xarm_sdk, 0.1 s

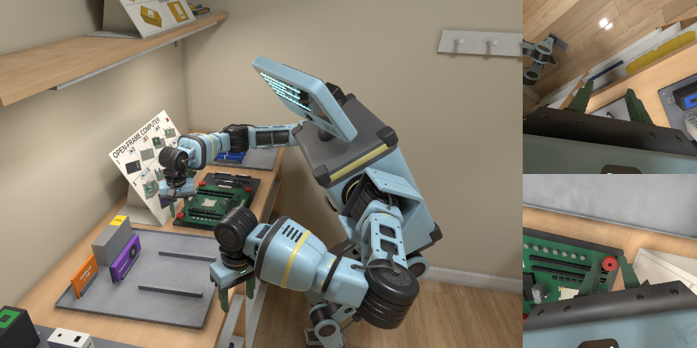R 624 -40 48, 0 0 -100, 99 12 0, 34. L 459 411 112, 1 0 -100, 89 46 1, 58. Base. Camera 492 1002 786, -12 -86 -50, -99 13 2
right.set_servo_cartesian([623.7, -40.2, 48.0, -180.0, 0.1, 97.0])
right.set_gripper_position(263)
left.set_servo_cartesian([458.8, 411.2, 112.2, 179.7, 0.0, 117.5])
left.set_gripper_position(445)
base.move(0.0, 0.0, 0.0)

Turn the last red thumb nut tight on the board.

right.set_servo_cartesian([623.9, -40.1, 48.3, -180.0, 0.1, 125.5])
left.set_servo_cartesian([458.9, 411.2, 112.5, 179.7, 0.0, 117.5])
base.move(-0.1, -0.1, 0.0)
